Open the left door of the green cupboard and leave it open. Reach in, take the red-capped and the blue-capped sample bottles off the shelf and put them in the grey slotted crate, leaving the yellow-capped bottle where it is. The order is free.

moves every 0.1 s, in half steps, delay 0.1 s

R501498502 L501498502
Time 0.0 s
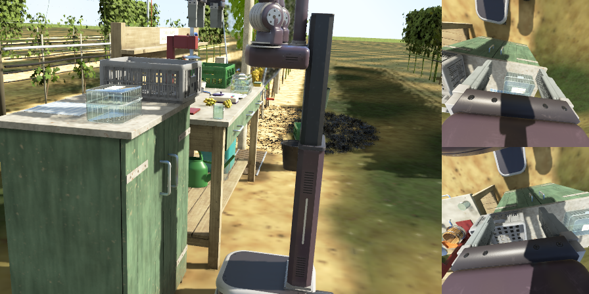C516 R494507741501600501480501402094e545416772 L476507658501600500479500402094e531415684

R501500502 L501500502
R502506501e500506500 L501504502e500506500
R502514501e500514500 L501512502e502514501
R501520502e502522501 L501520502e502522501
R501524502e502528501 L502524501e502528501
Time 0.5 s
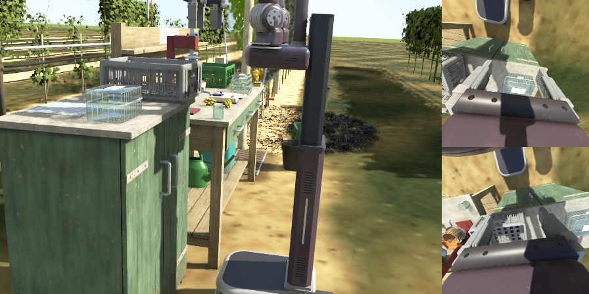C516 R494508741501600501480501402094e545417772 L476509658501600500479500402094e531416684

R501530502e502534501 L504532501e502534501
R502538501e500540500 L501538502e502540501
R501544502e500544500 L501544502e498544499
R501550502e498546499 L501548502e498544499
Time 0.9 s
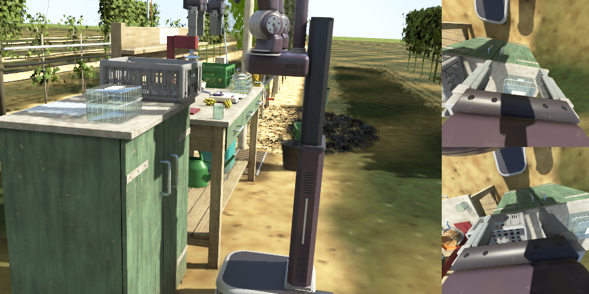C516 R493515741501600501480501402094e545424772 L476516658501600500479500402094e531423684

R501552502e496546499 L501552502e496544499
R502550501e498544499 L501550502e498544499
R502546501e498544499 L502546501e498544499
R503544503e500544500 L502542501e500544500
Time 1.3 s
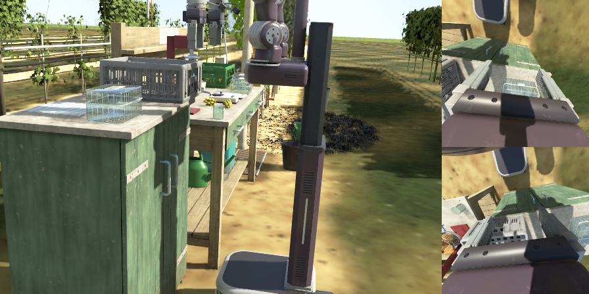C516 R493526741501600501480501402094e544434771 L476527658501600500479500402094e530433683

R503542503e502544501 L501540502e502544501
R501542502e502544501 L501540502e502544501
R501542502e500544500 L501542502e502544501
R501544502e500544500 L502544501e500544500
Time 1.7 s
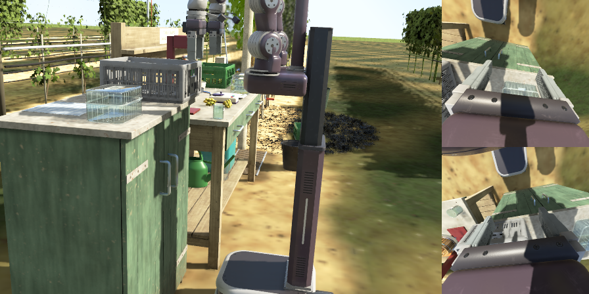C516 R494535741501600501480501402094e544443771 L476535658501600500479500402094e530442683

R502542501e500544500 L502542501e502544501
R502544501e500544500 L501542502e500544500
R503542503e500544500 L503542503e502544501
R501540502e502542501 L501540502e502544501
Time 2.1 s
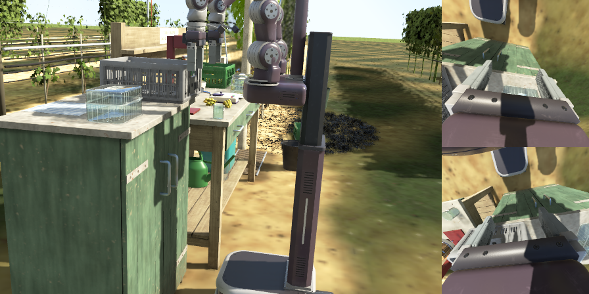C516 R494545741501600501480501402094e544452771 L476545658501600500479500402094e530451683

R501540502e502542501 L501538502e502542501
R502544501e500544500 L501542502e500542500
R502542501e500544500 L502544501e500544500
R501540502e502544501 L502542501e500544500
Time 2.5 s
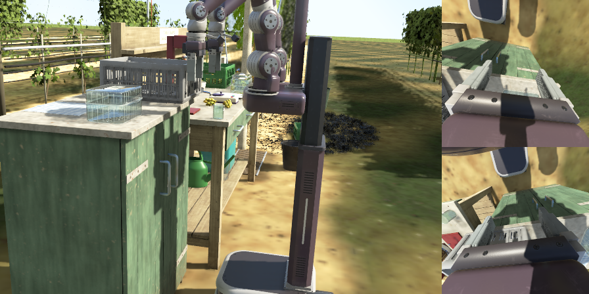C516 R494554741501600501480501402094e544461771 L476554658501600500479500402094e530460683

R501544502e500544500 L501542502e500544500
R501544502e500544500 L501542502e500544500
R502542501e500544500 L501540502e502544501
R502542501e500544500 L502542501e500544500
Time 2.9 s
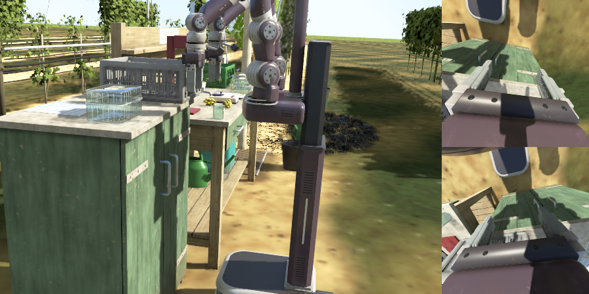C516 R494563741501600501480501402094e544470771 L476563658501600500479500402094e530469683

R501542502e500544500 L502542501e500544500
R501544502e500544500 L502544501e500544500
R501540502e502544501 L501540502e502544501
R502542501e502544501 L501542502e502544501
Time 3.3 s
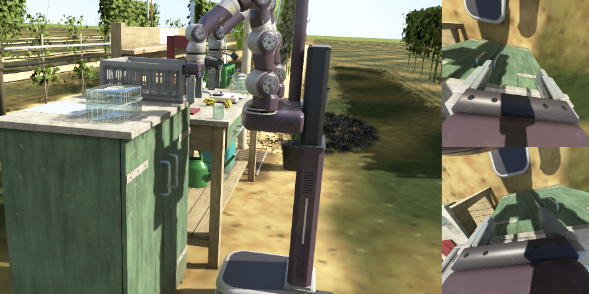C516 R494572741501600501480501402094e544479771 L476572658501600500479500402094e530478683

R502542501e500544500 L501542502e500544500
R502544501e500544500 L501542502e500544500
R501546502e500544500 L502544501e500544500
R501544502e500544500 L502544501e500544500
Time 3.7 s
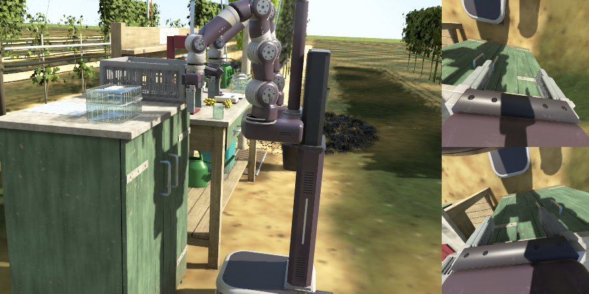C516 R494581741501600501480501402094e544489771 L476581658501600500479500402094e530488683

R501542502e500544500 L501544502e500544500
R502542501e500544500 L501542502e500544500
R502542501e500544500 L501540502e502544501
R501542502e500544500 L502540501e502544501
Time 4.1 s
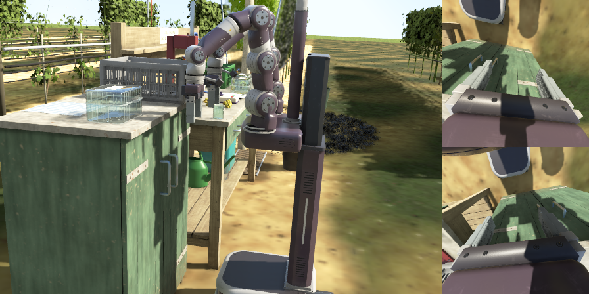C516 R494589741501600501480501402094e544498771 L476590658501600500479500402094e530497683

R501542502e500544500 L502542501e500544500
R501542502e500544500 L502542501e498544499
R500540500e502544501 L499540502e500542500
R500536500e503544503 L499534502e504542501
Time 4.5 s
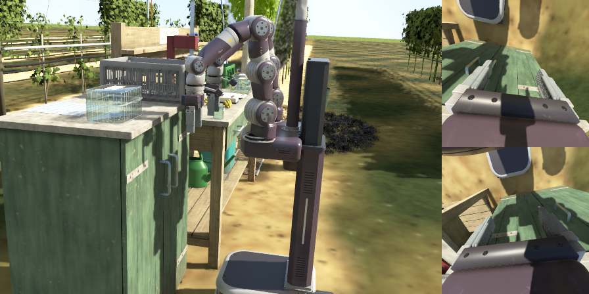C516 R494599741501600501480501402094e544507771 L476600658501600500479501402094e530506683

R502528501e505540504 L501528502e505540504
R501520502e503528503 L502520501e504530501
R501516502e500516500 L502514501e502518501
Re498508499 L502508501
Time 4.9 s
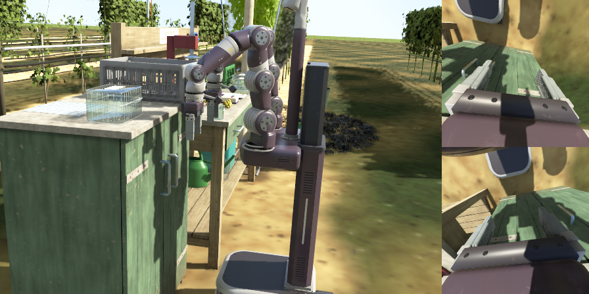C516 R494605741501600500480501402094e545515772 L476606658501600500479500402094e531514684

hold
L501500502
L501500502
hold
hold
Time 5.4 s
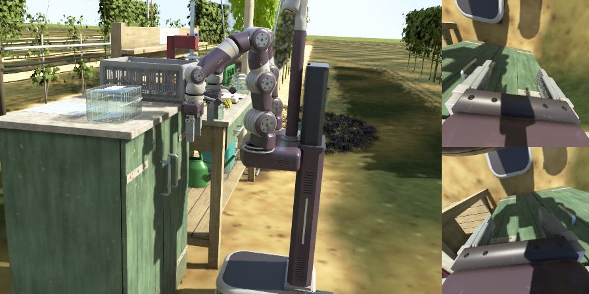C516 R494607741501600501480501402094e545516772 L476607658501600500479500402094e531515684

R502500521 L490518491496502505466
R501500542 L477538479493504510500
R500500560 L464560467491506516500
R499500568 L454574458488508520500
R498500572 L451584453485508523500
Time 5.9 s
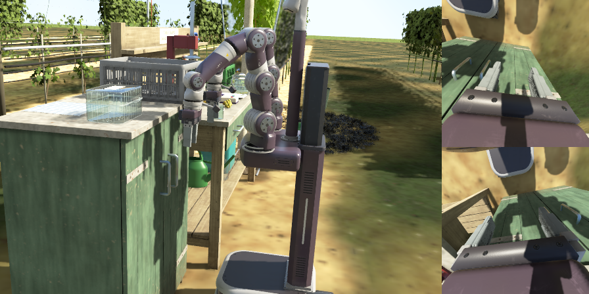C516 R494607748501600500480500402094e547515774 L472614654494600497477496403060e526516681

R500500575 L454590450483508524500
R500498575 L461592447480510526500
R500498573 L466590451478510527500
R501500563e505498505 L478576460479508523500e453546462
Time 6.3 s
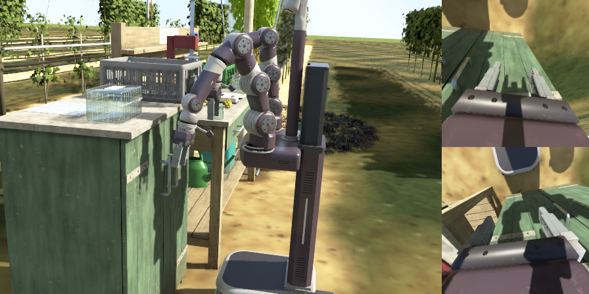C516 R494607763501600499480500402094e551515778 L462633644479597488472482406060e512522672

R501500548e505498504 L488562468482506520500e470548473
R501498542 L494552469482506518500e476544475
R501498540 L495550482484510518500e473546470
R500500537502500501500e503502503 L490552507491516524500e472550467
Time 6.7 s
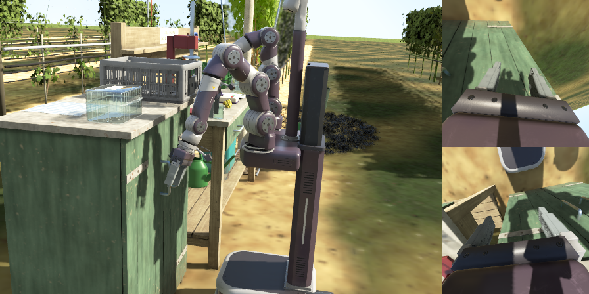C516 R494607773501600499480500402094e552515780 L458648637464591478471466410060e504532665

R501500527e499496502 L484546533503522528500
L483534553511526528500
R503500505 L485522567518526526500
L489514574523524523500
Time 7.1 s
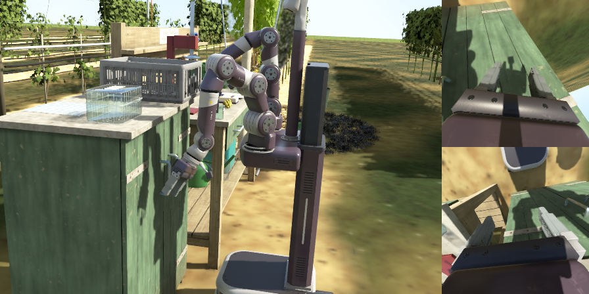C516 R494607779501600500480500402094e553514780 L455657642446583484465461415060e498541659

L495506577528524520500
L500500579531522517500
L505496578531520515500
L507490579533518516500
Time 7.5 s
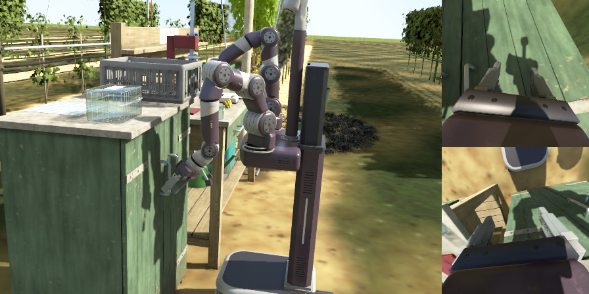C516 R494607779501600500480500402094e553514780 L454659655435576505458469415060e496546655

L511488580533518516500
L515486579535518514500
L516486575534518512500
L514486568532516511500
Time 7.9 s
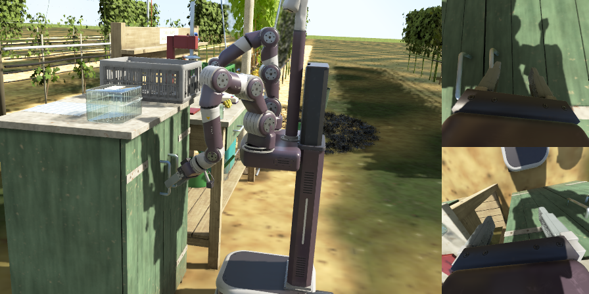C516 R494607779501600500480500402094e553514780 L456657673430564532449486415060e494551652

L511488557526514510500
L508490544521510508500
L506492529513506506500
hold
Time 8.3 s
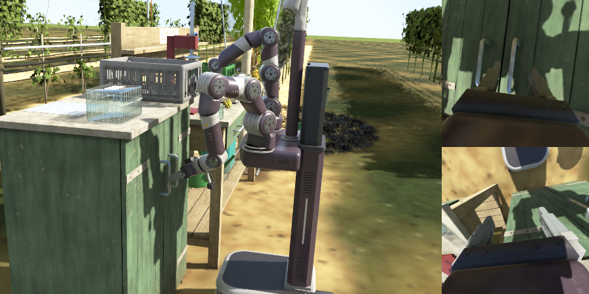C516 R494607779501600500480500402094e553514780 L458655684430552549442498419060e492556650

hold
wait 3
R501498502
hold
hold
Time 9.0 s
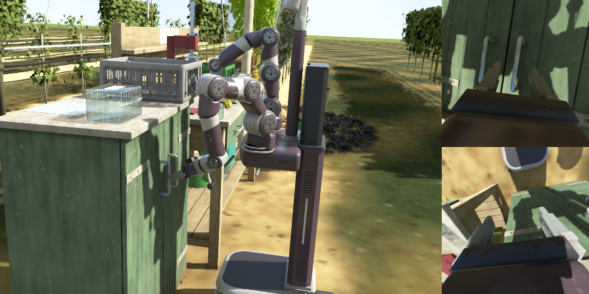C516 R494607779501600500480500402094e553514780 L459655686430550551441500420060e491557649

hold
L487506511500500500480
L473516521
L463522529
L461522528
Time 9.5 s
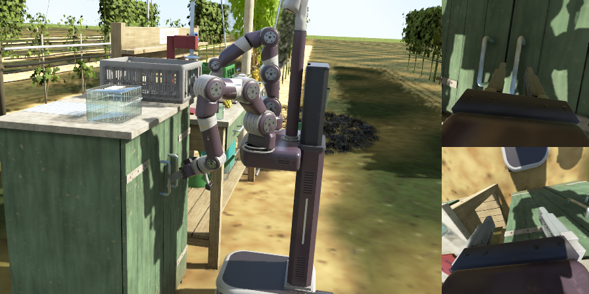C516 R494607779501600500480500402094e553514780 L456656688430550551441500420040e488559652

L466518524
L474512518
L487506511
hold
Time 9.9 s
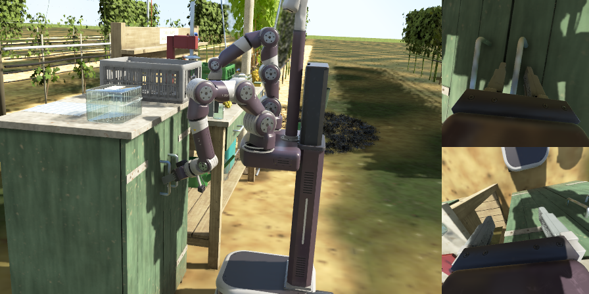C516 R493607779501600500480500402094e553514780 L449660693430550551440500420040e482563659

hold
L502498501500500500460
hold
hold
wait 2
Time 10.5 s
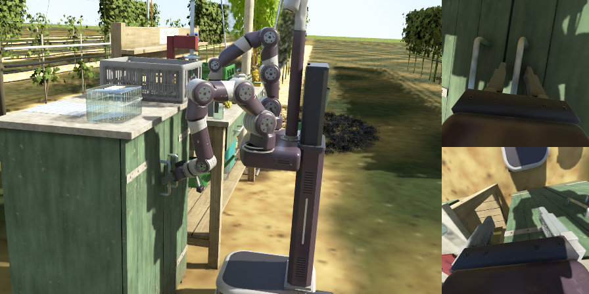C516 R494607779501600500480500402094e553514780 L448661693430550551441500420040e481563660

hold
R504498501
hold
hold
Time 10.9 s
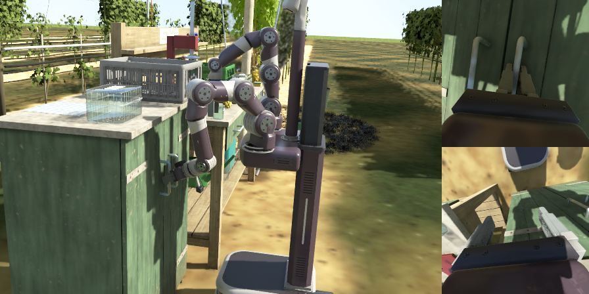C516 R494607779501600500480501402094e553514780 L448661693430550551441500420016e481563659

hold
L515498498
L526498495
L536498491
L545500488500502500500
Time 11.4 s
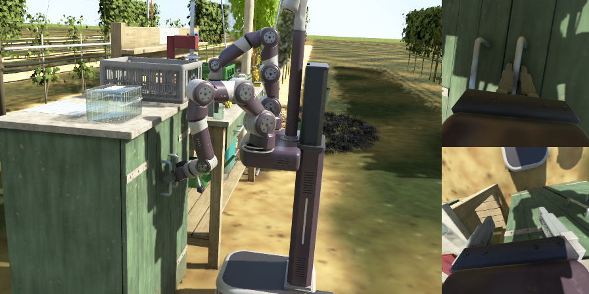C516 R494607779501600500480500402094e553514780 L449661693430550551441500420016e482563658

L560500480
L573500471
L580500460
L584502453501502498500
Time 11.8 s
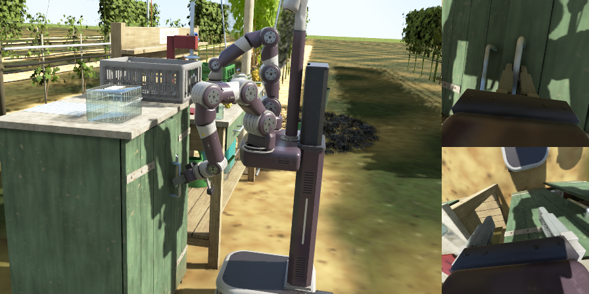C516 R494607779501600500480500402094e553514780 L459661689431550552440500420016e489564648

L586502447
L583502442498500499500
L578502437498500499500
L575502434
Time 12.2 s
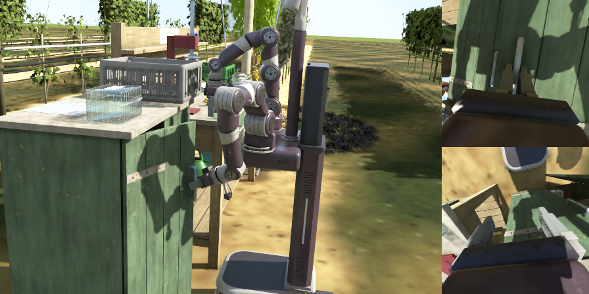C516 R494607779501600500480500402094e553514780 L476661678431549554438500421015e510565630

L570502428499500498500
L562502426
L557502423498500499500
L554502418
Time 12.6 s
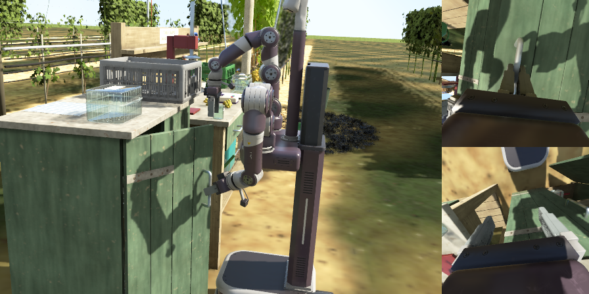C516 R494607779501600500480500402094e553514780 L492661662432549555437500422012e531563621

L549502414499500498500
L544500411497500497500
L536500410
L532500407498500499500
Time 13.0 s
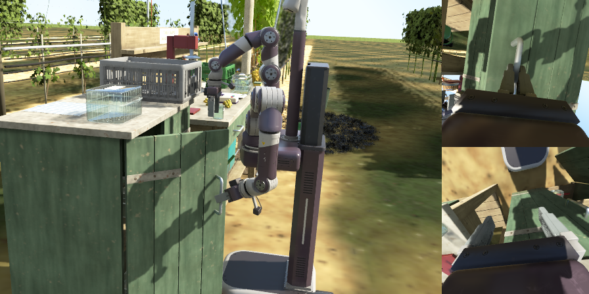C516 R494607779501600500480500402094e553514780 L502661644433549556436500423012e542563618

L525500403
L520500402
L514500400499500498500
L507498400
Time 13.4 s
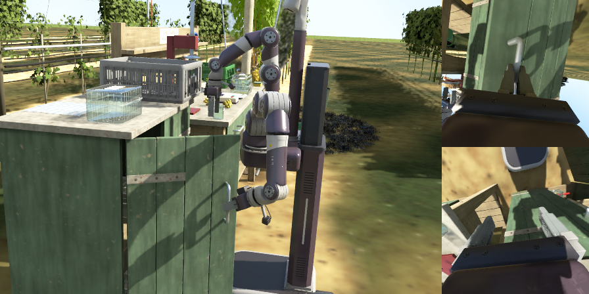C516 R494607779501600500480500402094e553514780 L508661624434549557435500424012e545567615

L500498398
L495498399499498498500
L489498406499500498500
L485498413
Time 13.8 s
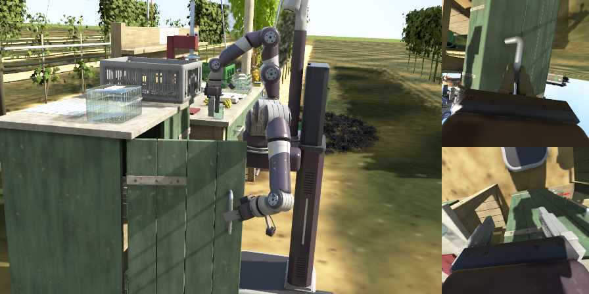C516 R494606779501600500480500402094e553514780 L509661605435549558434500425012e545577611

L485498429
L487498451
L491498474
hold
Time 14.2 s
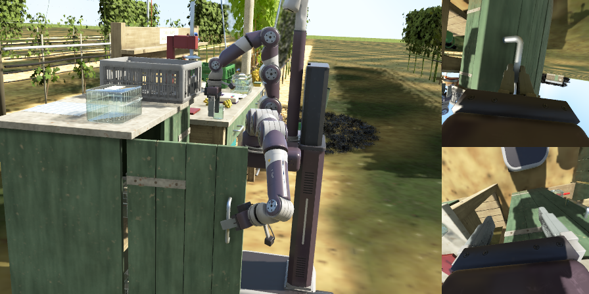C516 R494606779501600500480500402094e553514780 L506661588435550558433500426012e543589608

hold
L498498501500500500500
hold
hold
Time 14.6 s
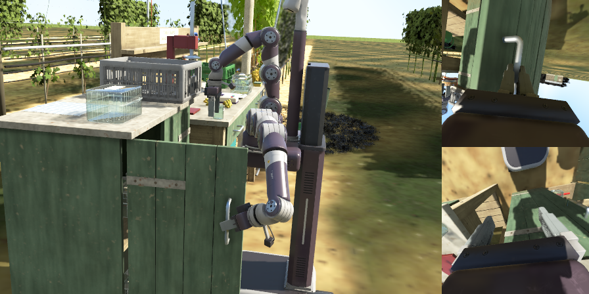C516 R494607779501600500480500402094e553514780 L506661586435550557434500425012e543590608

L498498501500500500518
hold
hold
hold
